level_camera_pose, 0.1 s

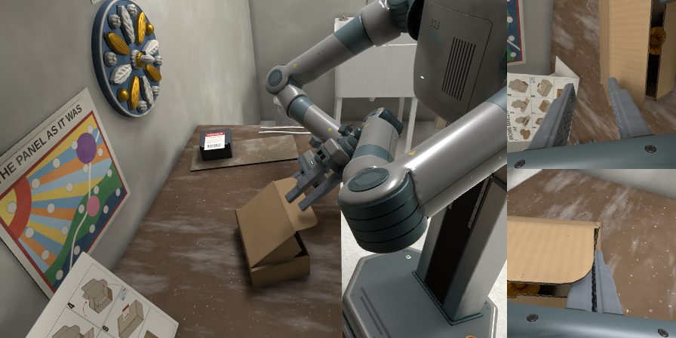R -12 715 792, -85 50 -18, -17 6 98, 2. L 47 601 644, -76 63 -16, 59 77 23, 43. Base. Camera 820, -6 61 79, 99 10 0
R497679448415550482483506598002 L512650411424563484559577523043 B500500500

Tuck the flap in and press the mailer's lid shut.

R497679448415550482483506598000 L512655414425564483563577514043
